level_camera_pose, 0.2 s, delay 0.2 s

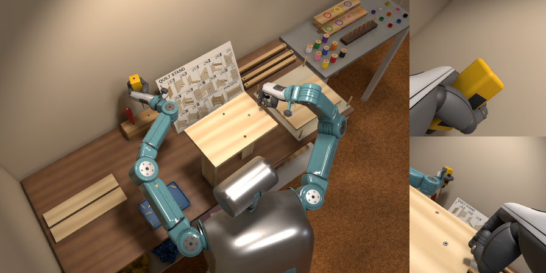R 191 1172 837, -35 93 4, -62 -27 73, 0, tips 21 44 80, 17 48 125, 6 44 74. L -318 1216 1007, -27 -8 96, 96 -5 26, 0, tips 17 -40 119, 20 -52 121, 5 -42 120. Base. Camera 2397, -2 86 51, 100 2 0
R548793459465593504438473573000t500500500i500500500m500500500 L421804502473492596596495526000t500500500i500500500m500500500 B500500500

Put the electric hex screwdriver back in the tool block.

Rt500501500 L420826513471492595596495529000t502477489i499520490m500504498
